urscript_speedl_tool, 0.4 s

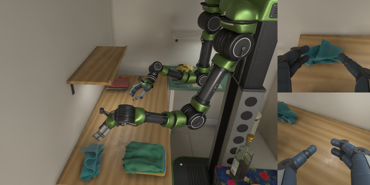R -40 697 1136, -75 65 -15, -31 -15 94, 31, tips 0 -24 145, 12 23 147, -12 23 147. L -208 694 785, -69 72 2, 13 9 99, 62, tips 0 40 146, 12 -39 147, -12 -39 147. Base. Camera 891, 0 51 86, 100 1 0

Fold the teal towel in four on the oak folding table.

speedl(in_tool([0.083, -0.110, 0.062, -0.05, -0.05, 0.43]), a=5) # right
rq_move(193) # right
set_thumb([0.000, 0.000, 0.000]) # right
set_index([0.000, 0.000, 0.000]) # right
set_middle([0.000, 0.000, 0.000]) # right
speedl(in_tool([0.054, -0.023, -0.005, -0.32, 0.14, 0.00]), a=5) # left
rq_move(175) # left
set_thumb([0.000, -0.026, -0.005]) # left
set_index([0.000, 0.019, -0.002]) # left
set_middle([0.000, 0.019, -0.002]) # left
set_base([0.000, 0.000, 0.000])
